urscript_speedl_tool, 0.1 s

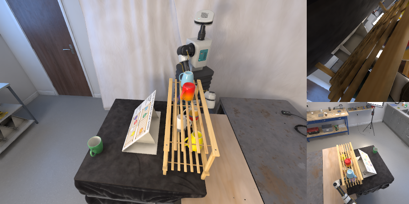R 222 723 903, -78 -10 62, -62 0 -78, 72, tips 17 4 125, 21 97 127, 4 86 126, -13 88 122, -28 89 109. Base. Camera 856, -1 63 78, 100 2 0

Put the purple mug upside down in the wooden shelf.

speedl(in_tool([0.000, 0.000, 0.000, 0.00, 0.00, 0.00]), a=5)
rq_move(48)
set_thumb([0.000, -0.022, 0.000])
set_index([0.000, 0.024, -0.010])
set_middle([0.000, 0.026, 0.001])
set_ring([0.000, 0.025, 0.000])
set_little([0.001, 0.015, -0.008])
set_base([0.000, 0.000, 0.00])
